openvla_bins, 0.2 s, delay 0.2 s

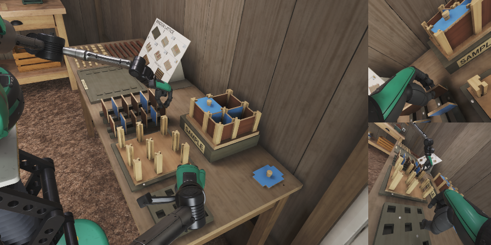R -4 188 725, -5 53 85, 3 -85 53, 19, tips 15 23 125, 15 71 125, 6 43 74, -10 41 66, -21 39 59. L -92 -76 1100, -7 79 61, -88 25 -41, 1, tips 15 -38 124, 24 -55 125, 6 -55 125, -10 -40 61, -21 -40 55. Base. Camera 703, 6 -79 -61

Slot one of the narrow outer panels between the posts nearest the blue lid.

128 128 128 128 128 128 51 128 128 128 128 128 128 128 128 128 128 128 128 128 128 128 131 119 108 136 135 120 0 128 128 128 128 128 128 128 128 128 128 127 127 128 128 128 128 128 128
